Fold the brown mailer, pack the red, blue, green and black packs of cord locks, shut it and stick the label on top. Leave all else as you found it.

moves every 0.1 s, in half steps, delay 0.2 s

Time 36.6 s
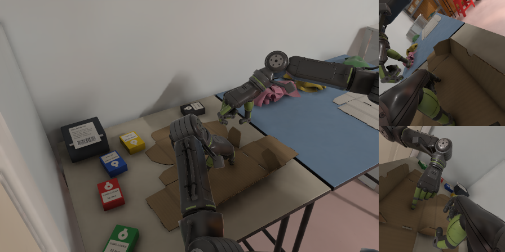C536 R533633433480598493409479464025t517519607i517575607m506544575r490541566l479539560e629592414 L522650404495599511417501445068t514512623i514400625m507456571r490459563l479460557e512624318

Lt501490503i501504501m500500499r500500499l500500499
Lm500500497r500500497l500500498
Lt501492503i501502501
Lt501493502i501501500m500500497r500499497l501499498
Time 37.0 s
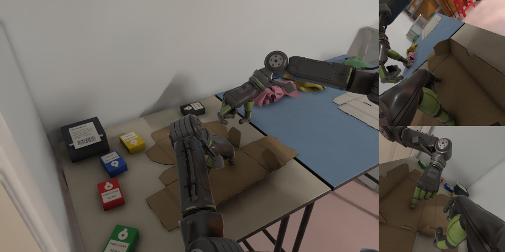C536 R533633433480598492409479464025t517519607i517575607m506544575r490541566l479539560e628592413 L522650404495599511417502445068t514511623i514401626m507456572r490459564l478460557e512624318

R508502500499500498500 Lt501495502i501499500m500500499r500500499l501500499
R521504500e524496511 L497536497t501494502r500500501
R542506502503500495500t499498500i499502500 Lt501490503i501504501r500500501
R568508502503498491500 L499538498t501492502i501503501m500500499r499499499
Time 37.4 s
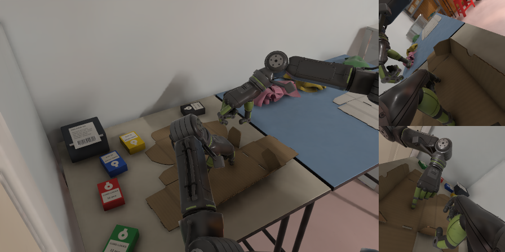C536 R534633433481598492409479464025t517519607i517575607m506544575r490541566l479539560e629592414 L522650404495599511417502445068t514512623i514401626m507456568r490459560l479460555e512624318

R582512500503498491500t499495502i499504502 Lt501494502i501502501
R588516500503500489500 Lt501495502i501501501m499500500r499500500
R586524501503500491500 Lt501492502i501503501m500500501
R580536501502498493500i500501500e573504507 Lt501489503i501506502m500499500r500500499l500499499
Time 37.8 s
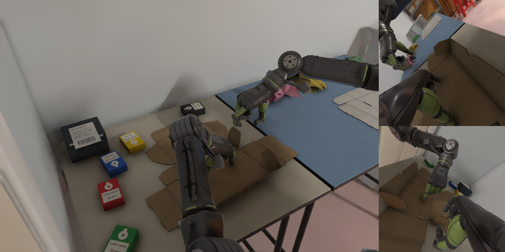C536 R547635433486599495408485463028t516517607i516577608m506544575r490541566l479539560e643591418 L522650404495599511417502445068t514511623i514400625m507456568r490458560l479460555e512624318

R569550500500498494500 Lm500499498r500499498l500499498
R557560501 Lt501491503i501504501m500500497r500499498
R542564502 Lt501489503i501506502r500499498
R526556503 Lt501491502i501504501m500500499
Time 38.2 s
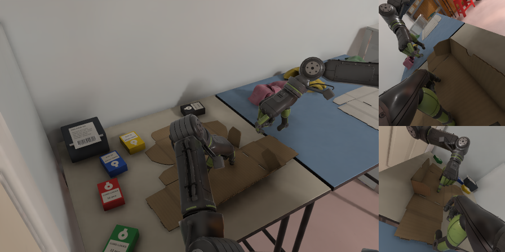C536 R565642432491600497408491462032t515514609i516579609m506544575r490541566l479539560e659593419 L522650404495599511417502445068t514511623i514400625m506455567r490458559l478459554e512624318

R511540501 Lt501493502i501502501r500501500
R501526502 Lt501494502i501500500m500500502r500501502l501500501
R496514501 Lt501491503i501502501l501501502
R498510501 Ll500500501
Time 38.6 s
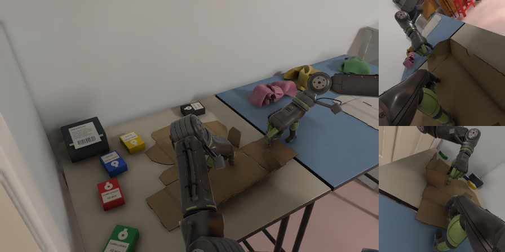C536 R572653432492600496408491462032t515514609i516579609m506544575r490541566l479539560e665598418 L522650404495599511417502445069t514512623i514401626m506456565r490458558l478459553e512624318

Li502504501
Rt500500501 Lt502492502i502502501
Lt502493502
R494508502 Lt502494502i502501501m500500501l501500501
R491508499 Lt502493502i502502501
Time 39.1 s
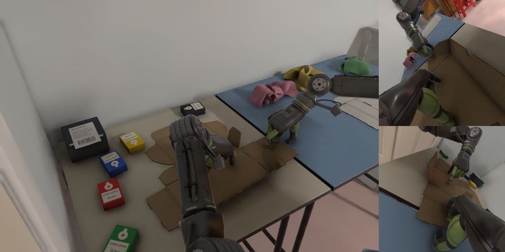C536 R572654432492600497408491462032t515515608i516579609m506544575r490541566l479539560e665599418 L522650404495599511417502445068t513511623i513400625m506456567r490459560l478459554e512624318

R488508493 Lt502494502i502500500r500500501
R482508489 Lt501490503i501504501
R480506489t501499502 Lt501487504i501507502m500500498r500500498l500500498
R483506491 Lm500500497
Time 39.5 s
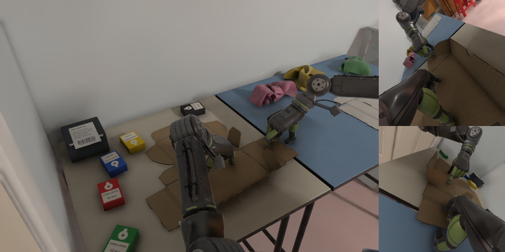C536 R571654431492600497408491462031t515515608i516579609m506544575r490541566l479539560e664599418 L522650404495599511417502445068t514512623i514401626m506456568r490459560l479459555e512624318

R488508493 Lt502489503i502504501r500499497
Lt502492503i502502501
Lt502493502i502500500m500500501r500500501
Rt502502500 Lm500500502l501500501
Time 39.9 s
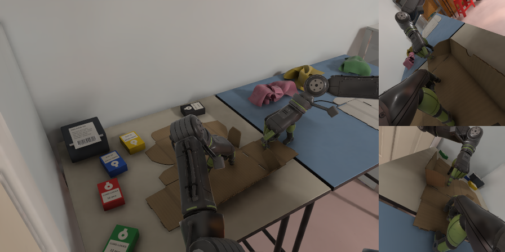C536 R569653430492600497408491463034t515513609i516579609m506544575r490541566l479539560e662599418 L522650404495599511417502445068t513512623i513402626m506456565r490458558l478459553e512624318

Lt502494502i502499500m500500503r500501503l501500502
R492508494t502503500 Lt502495502i502498500m500500503r500501503l500501503
R489500493 Lt502495502i502497500m500500503r500501503
R484488490t502504500 Li502499500l500501502
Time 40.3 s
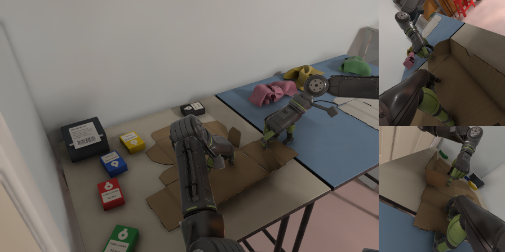C536 R569653430492600497408492462034t515513609i516579609m506544575r490541566l479539560e662599418 L522650404495599511417502445068t513512623i513402626m506456567r490459560l479460554e512624318

R481472487e493482504 Lt501490503i501504501l501500500
R476458484t502506498e493478504 Lm500500498r500499498l501499498
R471454480497500503500e491478505 Lm500500497
R463458474495500506500t501506500i500498500 Lt501491503i501502501r500499498
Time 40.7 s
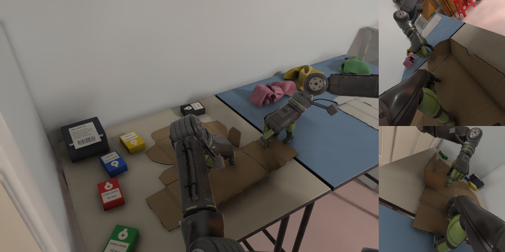C536 R568650430492600497408492462036t515510611i516579609m506544575r490541566l479539560e662596419 L522650404495599511417502445069t514512623i514401626m506456570r490460562l479461556e512624318

R457464469494500508500t501508499i501495499m500500498r500500498l500501499 Li501501501
R454476466493500512500m500500497r500500497l500500498 Lt502492503
R456494467492502515500t501509499m500500497l500500498 Lt502493502i502500500m500500501
R463510476491504519500t502509497i501496498m500500497r500500497l500500497 Lt502494502r500500501l500500501
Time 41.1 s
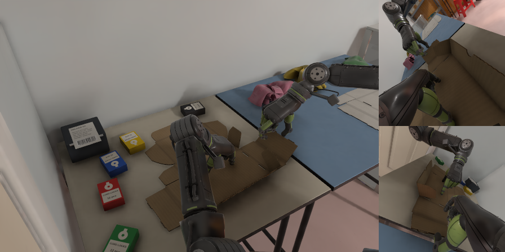C536 R563640426488599495408487463035t514510610i516576608m506544573r490541565l479539559e659593419 L522650404495599512417502445068t513512623i513401625m506456567r490458560l479460554e512624318

R472518484487504527500t502507498i501496498m500500497 Lt502496502i502500501m500500502
R480520489485506532500t501505498i500495498m500500497r499500497l501501498 Lm500500502r500501502l500501502
R480514489484506536500t502498500i499503501m500500504r499501503l501499502 Lt502497501i502500500m500500503r500501502
R482508489487504533500l500499503 Lr500501502l500501502
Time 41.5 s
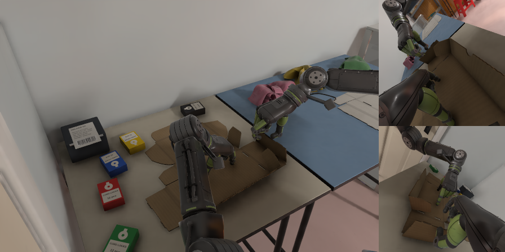C536 R555640421472595490411470466021t516521606i517571606m506544569r491541561l479539556e661601418 L522650404495599511417502445068t513511623i513399625m506456569r490459561l479460555e512624318

R485508492491500524500t500496501 Lt502494502i502500500
R493508496497498509500t499500500i500497500r500499502l500501502 Lt502490503i502503501l501500500
R501508504503498491500t500504500i501494499m500500498r500499500l500501499 Lt501492503i501501501m500500498r500499498l501499498
R511508509509496476500t500506499i501493498m500500497r500500497l501501498e492458515 Lt501488503i501505501m500500497
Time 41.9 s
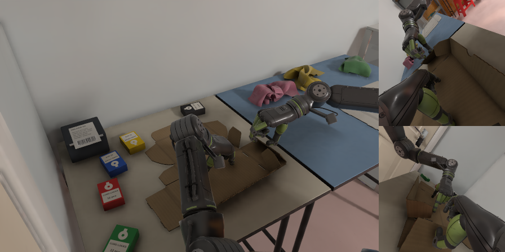C536 R552641419454587484418451471025t517519606i516574607m506544574r490541564l479538558e663609415 L522650404494599511417502445069t514513623i514401625m506456571r490460563l478461557e512624318

R516508512513496469500t501506499i501494498m500500497 Lm500500497r500500497l500500498
R519508513515496466500t501505499i501496499m500500497r500500497l501501498 Lt502492503i502504502m500500497r499500497l500500498
R519510513514494464500t500502500i500498500m500500497r500500497l500500498 Lt502494502i502503501r499499498l500499498
R519510513512494465500i500499501m500500497l500500498 Lt502495502i502502501m500500499r500499500l500499500
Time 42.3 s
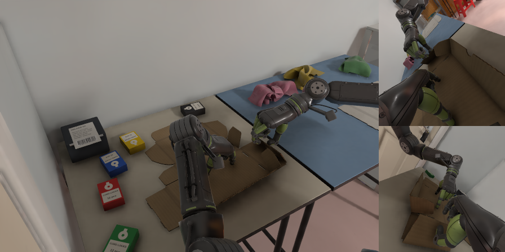C536 R555643420467594488413465467016t517525605i518567606m506544571r490541563l479540557e662602417 L522650404495599511417502445068t513510623i513399625m506456568r490459561l479460555e512624318

R516510512511496469500t500501501i500499501m500500499l500500499 Lt501495502i501501501m500500502r500500501l500500501
R516506512508496479500t500502500i500498500r500501500 Lt501496502m500500503r500501502l500501502
R517504514503496495500t501504500i500497500 Li501500500m500500503r500501503l501501502
R514504512496498507500t501504499i501496499m500500499r500501499 Lt502496501m500500503l501501502
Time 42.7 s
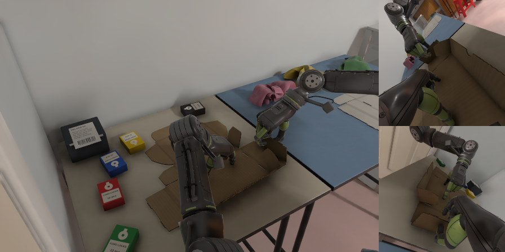C536 R560645422491600496409490461012t517527605i518565606m507544568r490541560l479540555e657594419 L522650404495599511417502445068t514511623i514399625m506456567r490459560l478459554e512624318

R511502509493500512500t501505499i501496499l500501499 Lr500500502l501500502
R504500505495500510500t501505499i501495499 Lt502493502i502501500l500500501
R501502504497500505500t501505499i500496500m500500499 Lt502490503i502504501m500500499r500500499l500500499
Rt501506498i500496499r500500499 Lt502491503i502502501m500500498r500499498l500499498
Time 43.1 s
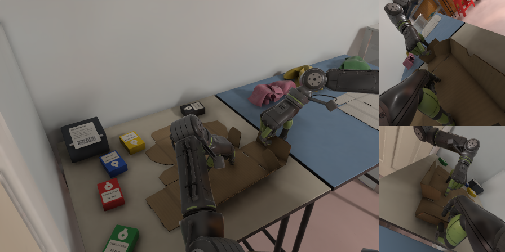C536 R564645424489599495409488460006t517531605i519560605m507544567r490542560l478540554e660596419 L522650404495599511417502445070t513513623i513400625m506456571r490460563l479461557e512624318

Rt500500501i499504502m500500505r500499504l500499504 Lt502492502i502500500
Rt500497502i500498503m500500508r500498507l501498506 Lt501491503i501502501
Rt500497501 Lt501487504i501507502m500500498r500500499
R496504501 Lm500500497r500500497l500499498
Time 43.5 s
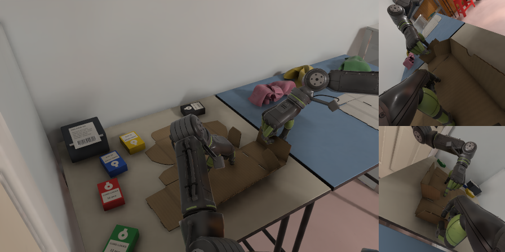C536 R564645425487599494410486460001t518534605i519557605m507544567r490541560l478541555e661596418 L522650404495599511417502445069t514513623i514401625m506456570r490459562l478460556e512624318

Ri501495499 Lm500500497
Rt500503499i500498498 Lt502490503i502505502m500500497r500499497l500499498
Rt501507498i501495497m499500500r500501498l500500498 Lt502492502i502503501
Rt501511496i502492495m500500497r500500497l501500497 Lt502493502i502502501m500500501r499500500l501501500
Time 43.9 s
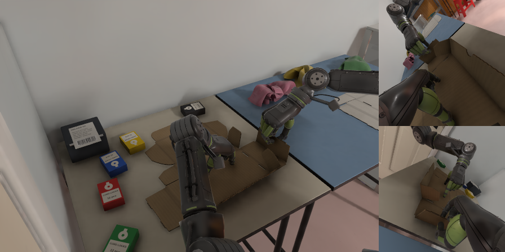C536 R564644424487599494410486460002t518531606i519554608m507543571r490540566l479539560e661596419 L522650404495599511417502445068t513511623i513400625m506456567r490459559l478459554e512624318

Rt501510496m500500497r500500497 Lr500501502l501501501
Rt501509496i500492496m500500497r500500497l501501497 Lt502490503i502504501
Rm500500497r500500497 Lt502492503i502503501r500500501
Rt501510496m500500497r500500497l500500498 Lt502493502i502502501m500500501
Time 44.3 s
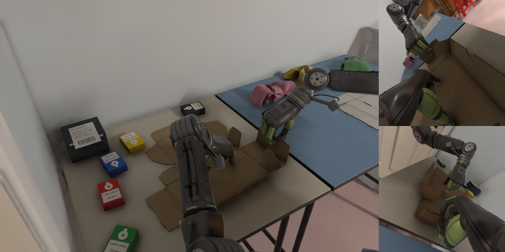C536 R564645424487599494410486460000t518536605i524550606m506543569r490540563l479539557e661596418 L522650404495599511417502445069t513512623i513400625m506456566r490459559l479459553e512624318

Ri501491495m500500497r500500497l500500498 Lt502492502i502504501
Rl500500498 Lt502493502i502503501l500500501
Ri502490494m500501498r500501497l500501498 Lt502495502i502502501m500500501r500500501
Lt502496502i502501501m500500502r500500502l500501502
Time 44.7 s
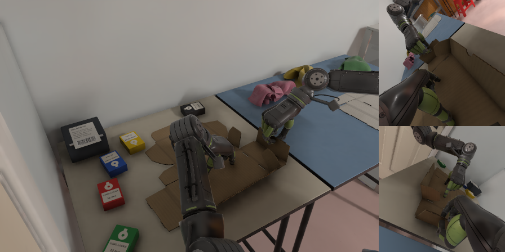C536 R564644424487599494410486459000t517537605i519551607m506544565r490540560l479540554e661596419 L522650404495599511417502445068t513511623i513399625m506456567r490459560l479459554e512624318

R497502505t503514492i503487490m500501499l500501499 Lt502496502
R495494504t503515491i503486489r499501499l500501499 Lt502496501i502500500m500500502r500501502l501501502
R490480501501500496500t503517491i503485489e493476504 Lm500500502r500501502
R484464496502500493500r500502499l500501499 Lt502492503i502502501
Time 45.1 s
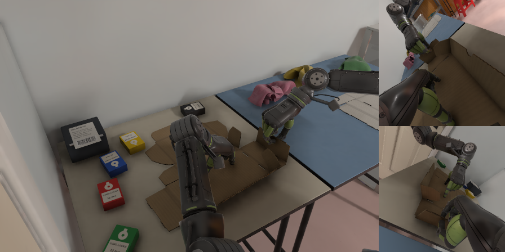C536 R564644424487599494410486459000t517537605i520551608m506545563r490541557l478541552e661596419 L522650404495599511417502445069t513512623i513400625m506456569r490459561l478460556e512624318

R479456492505502490500 Lt502489503i502504501m500500499r500499499l500499499
R471456488507502488500i504484487 Lt502491503i502502501m500500497r500499498l500499498
R466460483507500488500 Lt502493503i502502501
R461466481506500486500 Lt502494502i502501501m500500499
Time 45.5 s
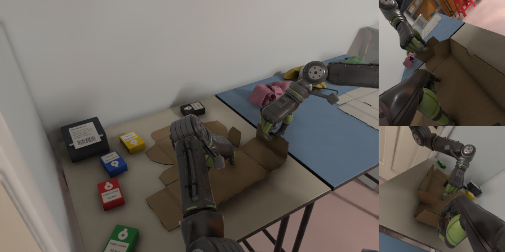C536 R562638423492600496409491459000t517537606i519551608m506545563r490543556l478542551e658591420 L522650404495599511417502445070t513512623i514400625m506456571r490459563l479461557e512624318

R456472478507502483500 Lt502490503i502505502
R453478475509502483500 Lm500500499r500500498l500500499
R458484479508502485500 Lt502491503m500500498
R471492486505502490500 Lt502492502i502504501
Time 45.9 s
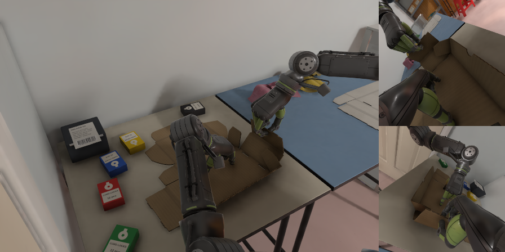C536 R555631418503600501409503458000t517537606i519551608m506545563r490543556l478542551e648584419 L522650404495599511417502445069t513512623i514400625m506456568r490459561l479460555e512624318

R490500501502502499500t502508496i502491494 Lt502494502i502503501m501500500
R514506517496502507500t501500500i500499500 Lt502495502i502502501m500500502r500500501l501500501
R527510527493500512500t500498500i500502500 Lt502496502i502501501r500500502
R529512527494500514500t500496500i500504500e547518509 Lm500500503r500500503l501500502
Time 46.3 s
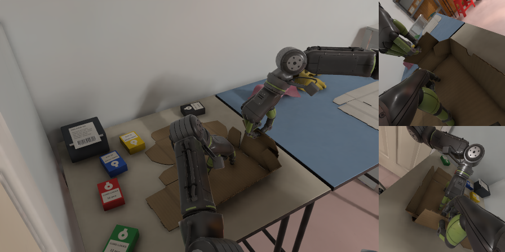C536 R550629415510599505409511459000t517537606i519551608m506545563r490543556l478542551e640580418 L522650404495599511417502445068t513511623i514399625m507456567r490459559l478460554e512624318

R524508522493500512500t500499500i500502500e542512506 Lt502496501
R519504515494500508500t500498500i500503500 Lt502494502i502501501
R511492509497500505500t499489500i498514499m500499504r500499504l500499503 Lt501490503i501505502
R502470506499500502500t499485500i498517499m500498507 Li502504501m500500498r500500498l500500498
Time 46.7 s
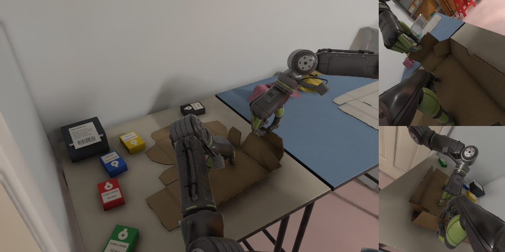C536 R556631419501600501409501459001t517534606i519554609m506545563r490543556l478542551e649584420 L522650404494599511417502445069t513512623i514400625m507456570r490459562l479460556e512624318

R499462502t500490501m500498507r500498507l501498506 Lt502490503i502505502
R496468499t500497500m500500506l500499503 Lm500500497r500500497
R496480499t501501500m500501504r499501503l500500503 Lt502491502i501504501l500499499
Rm500501503r500500502l500500502 Lt502493502i502503501
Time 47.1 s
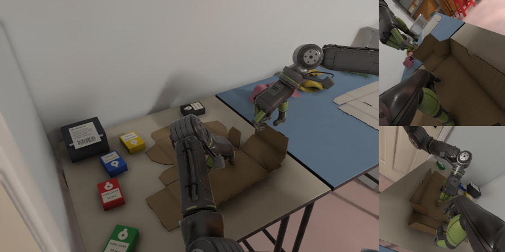C536 R557626420498600499409498459020t516521606i517570608m506543569r490541561l478540555e651583420 L522650404495599511417502445069t513512623i514400625m507456569r490459561l479460555e512624318

Rt500501500r500500502 Lt502494502i501502501m500500501r499500501
R499502502r500499502 Lt502493502i501503501l500501501
Rl501500501 Lt502494502i502502501
Rt500500501i499501502 Lm500500501r500500501l501501501
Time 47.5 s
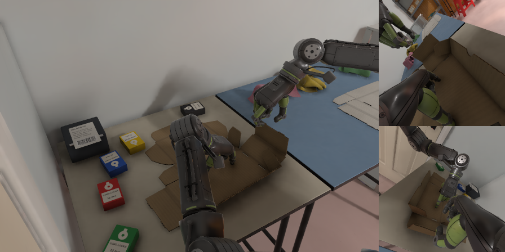C536 R557623420498600499409498459021t517522606i517572608m506544574r490541565l478540558e651581420 L522650404494599511417502445069t513512623i514399625m507456567r490459559l479459554e512624318

Rt501495508i498508510 Lm500500502r500500502l501500501
Rt501483516i498520516
Rt501473515i499526513l500499500 Ll500500501
Rt501472507i501520505l500499501
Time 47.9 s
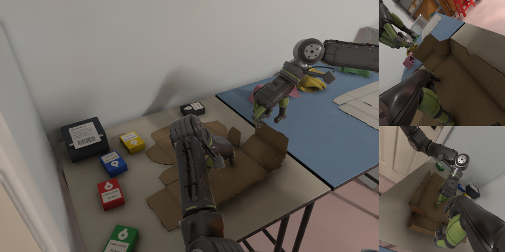C536 R557623420498600499409498459027t517519612i515578616m506544574r490540566l479540559e651581420 L522650404495599511417502445069t513512623i514399625m507456569r490459562l479460556e512624318

Rt498484501
Ri500506499
Rt498497499i500504499
hold
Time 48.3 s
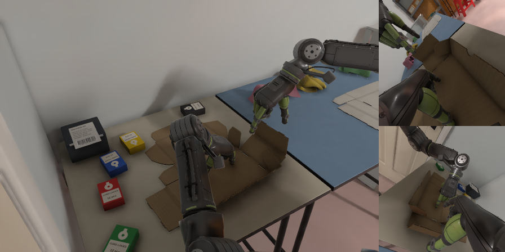C536 R557624420498600499409498459068t517490623i515602624m506544574r490540566l479539560e651581420 L522650404495599511417502445069t513512623i514399625m507456570r490459562l478460556e512624318

hold
Lt502493502
Li502503501m500500499r500500499l501500499
Lt502492502
Lt502488503i502507502m500500498r500499498l500499498
Lm500500497r500500497l500500498
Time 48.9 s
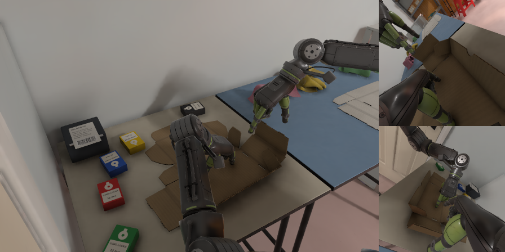C536 R557624420498600499409498459072t516488623i515605624m506544574r490540566l479539560e651581420 L522650404494599511417501445069t513512623i514399625m507456570r490459562l478460556e512624318

Lt502490503i501505502r500499497l500499498
Lt502492502i501504501r500499499
Lt502494502i502502501m500500501r500500501l501500500
Lt502489503i502506502
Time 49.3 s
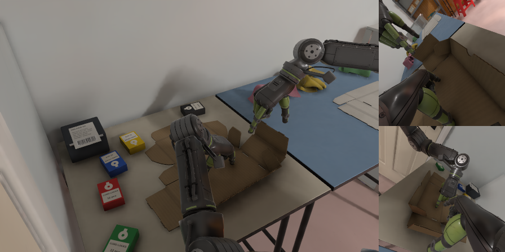C536 R557624420498600499409498459072t516488623i515605624m506544574r490540566l479539560e651581420 L522650404494599511417501445069t513512623i514399625m507456566r490458559l478459553e512624318

Lt502486504i502509502m500500499r500500499l500500499
Lt502485504m500500497r500499498
Lt502486503r500499497l500499498
Lt502489503i502507502m500499498
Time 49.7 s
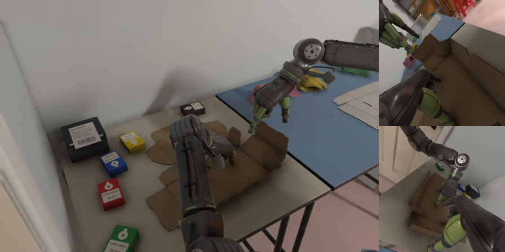C536 R557623420498600499409498459072t516488623i515605624m506544574r490540566l479539560e651581420 L522650404495599511417502445069t513511623i513399625m507456566r490458559l478459553e512624318

Lt502492503i502505502
Lt502493502i501503501m500500501r500500501l501501501
Lm500501503r500501502l501501502
Lt502495502i502502501m500501504r500501503l500501503
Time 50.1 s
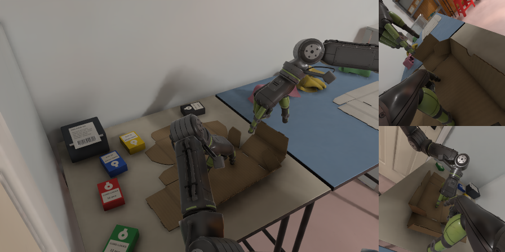C536 R557624420498600499409498459072t516488623i515605624m506544574r490540566l479539560e651581420 L522650404495599511417502445069t513511623i514399625m507455564r490458557l478459552e512624318

Li502501501m500501504r500501503l500501503
Lt502496502r500500503
Lm500500503r500500503l501500502
Lt502494502i501501501
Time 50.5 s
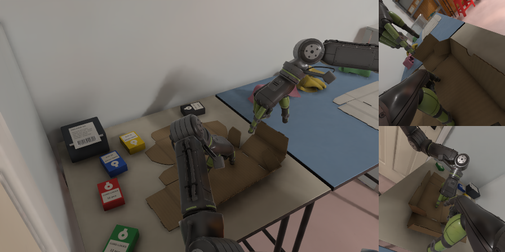C536 R557624420498600499409498459072t516488623i515605624m506544574r490540566l479539560e651581420 L522650404494599511417501445069t513512623i513399625m507457569r490459560l478460555e512624318

Lm500500501
Lt502493502i502502501m500500499r500500499
Re502490501
Re502474501 Lt502495502i502502501e505510496
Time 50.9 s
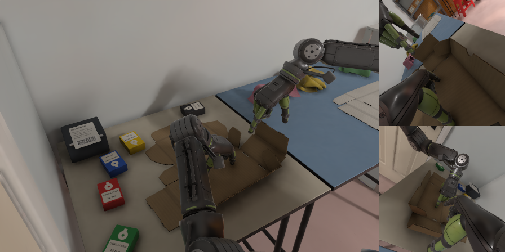C536 R557623420498600499409498459072t516488623i515605624m506544574r490540566l479539560e651581420 L522650404495599511417502445069t513512623i513398625m507457571r490459563l479460556e512624318

Re502460499 Lt502492502i501504501
Re501448498 Lt502487503i502509502m500500498r500500498l500500498
Re501448496 Lm500500497r500500497
Re496448493 Lt502491503i502506502m500500497l500500498
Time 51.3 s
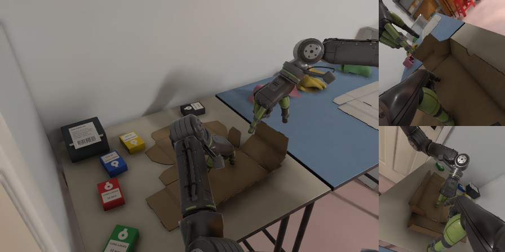C536 R557624420499600499409498459072t516488623i515605624m506544574r490540566l479539560e651576420 L522650404495599511417502445068t513511623i513398625m507457570r490459562l479460556e512624318

Re493450492 Lt502493503i502505502m500499498r499499498l500499498
Re491452490 Lt502495502i502503501m500499500r499499500l500499499
Re488454489 Lt502495502m500500502r500500501l500500501
R497500503e490460488 Lt502495502i501501501r500501503l501501502
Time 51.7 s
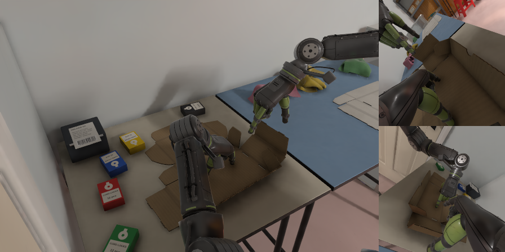C536 R557624420499600499409498459072t516488623i515605624m506544574r490540566l479539560e650565419 L522650404495599511417502445069t513511623i513399625m507456566r490458559l478459553e512624318

Re491476492 Lt502489503i501505501
Lt502490503i502504501r500499500
Li502506502m500500498r500499498l500499498
Lt503493503i502505502
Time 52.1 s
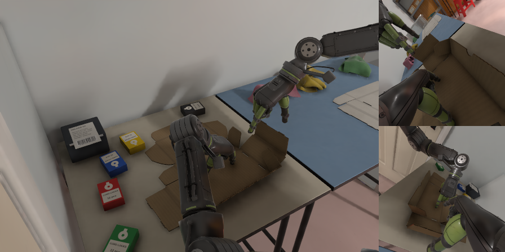C536 R557624420499600499409498459072t516488623i515605624m506544574r490540566l479539560e648557417 L522650404495599511417502445069t513511623i513398625m507456568r490459561l479460555e512624318

Lt503494502i502503501m500500499l500500499
Lt503495502i502502501m500500501r500500501l500500501
L499528496i502501501m500500502r500501502l501501502
L496518495t502494502m500500503r500501502
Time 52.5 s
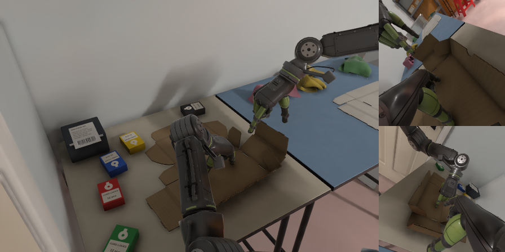C536 R557624420499600499409498459072t516488623i515605624m506544574r490540566l479539560e648557416 L522650404494599511417501445069t513512623i513399625m507456567r490458559l478460554e512624318

L496496495r500500502
L496468493t502494502i501504501l500500501
L489440485t502490502i501509502
L481420472t501487502i501513501m500500498r500500498l500499499
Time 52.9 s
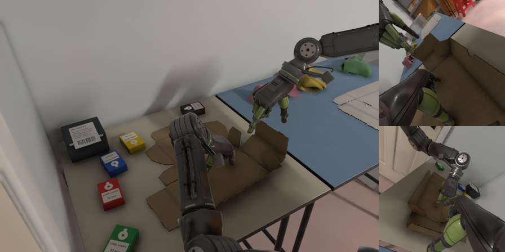C536 R556624421499600499409498459072t516488623i515605624m506544574r490540566l479539560e648557416 L521649404494599509417500445065t514508624i515400625m507456570r490459562l479460556e511623318

R502496493501502502500 L474422462500498500500t500503499i500494498m499500500r500501500l501500500
R498496492 L468430458502494499500t500502500i500492499m499500505r500501504l500501503
R484492482500508500500e492504500 L475450460504486499500t500507499i500485497l500501504
R467486466500516500500 L484470463505476496500t500498500i500495499
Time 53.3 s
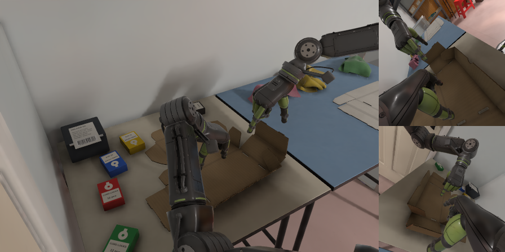C536 R556624420498600499409498460072t516488623i515605624m506544574r490540566l479539560e649557416 L516634398494599509417500444053t515501626i515411628m506456569r490459562l479460556e507618317

R449484449502522499500 L492488467507468496500t500503499i500495499
R437482438502528499500 L494496468509466495500t500499499i500501499
R435500438502524499500e430454463 L496498468509466495500t500500499i500501499
R442528447500516500500e427480468 L497498470509464495500t500497499
